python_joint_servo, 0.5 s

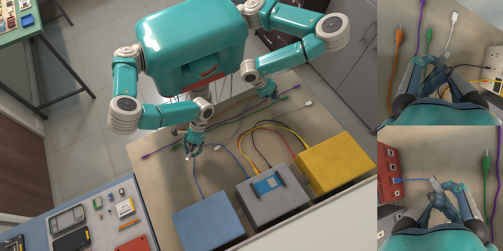R joints 107 38 -106 121 78 -88 -24, 407 -183 75, 35 -45 -82, -51 64 -57, 0, tips 0 24 80, 12 0 123, 0 -5 97, -12 0 123. L joints 100 48 -100 141 80 -100 -6, 320 250 84, 27 51 -82, 38 73 58, 0, tips 0 -24 79, 14 0 123, 0 5 97, -9 0 121. Torso joints 421. Base. Camera 774 -205 1021, -46 6 -89, 36 92 -13
right.servo_j([1.873, 0.657, -1.853, 2.115, 1.368, -1.538, -0.414])
right.gripper.move(0.000)
right.move_thumb(0.000, 0.024, 0.080)
right.move_index(0.012, 0.000, 0.123)
right.move_middle(0.000, -0.005, 0.097)
right.move_ring(-0.012, 0.000, 0.123)
left.servo_j([1.750, 0.841, -1.748, 2.453, 1.397, -1.740, -0.098])
left.gripper.move(0.000)
left.move_thumb(0.000, -0.024, 0.079)
left.move_index(0.014, 0.000, 0.123)
left.move_middle(0.000, 0.005, 0.097)
left.move_ring(-0.009, 0.000, 0.121)
torso.move(0.421)
base.move(0.000, 0.000, 0.000)

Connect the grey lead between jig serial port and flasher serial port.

right.servo_j([1.911, 0.873, -1.913, 2.309, 1.161, -1.424, -0.677])
right.move_thumb(0.000, 0.024, 0.085)
right.move_index(-0.003, 0.000, 0.114)
right.move_middle(0.000, -0.012, 0.085)
right.move_ring(0.003, 0.000, 0.115)
left.servo_j([1.892, 0.558, -1.675, 2.276, 1.423, -1.680, -0.324])
left.move_thumb(0.000, -0.024, 0.085)
left.move_index(0.001, 0.000, 0.116)
left.move_middle(0.000, 0.012, 0.085)
left.move_ring(0.004, 0.000, 0.113)
torso.move(0.422)
base.move(0.000, 0.000, 0.001)
